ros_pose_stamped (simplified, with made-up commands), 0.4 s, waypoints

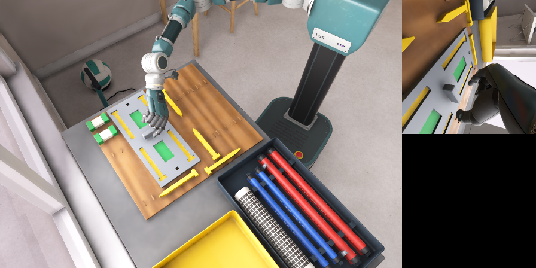R 686 -340 69, 65 -18 -74, 27 96 0, 38, tips 15 10 124, 15 83 126, 6 44 74, -10 41 66, -21 39 60. Base. Camera 1013 168 1005, -38 -32 -87, -60 80 -3
pose: {position: {x: 0.6858, y: -0.3401, z: 0.0691}, orientation: {x: 0.127, y: 0.924, z: -0.050, w: 0.356}}
gripper: {position: 0.0380}
thumb: {thumb_x: 0.0151, thumb_y: 0.0104, thumb_z: 0.1243}
index: {index_x: 0.0148, index_y: 0.0830, index_z: 0.1257}
middle: {middle_x: 0.0063, middle_y: 0.0438, middle_z: 0.0740}
ring: {ring_x: -0.0103, ring_y: 0.0406, ring_z: 0.0663}
little: {little_x: -0.0211, little_y: 0.0389, little_z: 0.0597}
base: {forward: 0.0000, left: 0.0000, turn_left: 0.000}

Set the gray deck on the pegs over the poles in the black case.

pose: {position: {x: 0.6859, y: -0.3412, z: 0.0561}, orientation: {x: 0.127, y: 0.924, z: -0.050, w: 0.357}}
gripper: {position: 0.0244}
thumb: {thumb_x: 0.0151, thumb_y: 0.0214, thumb_z: 0.1243}
index: {index_x: 0.0148, index_y: 0.0720, index_z: 0.1257}
middle: {middle_x: 0.0063, middle_y: 0.0440, middle_z: 0.0742}
little: {little_x: -0.0216, little_y: 0.0386, little_z: 0.0599}
base: {forward: 0.0000, left: -0.0001, turn_left: 0.000}
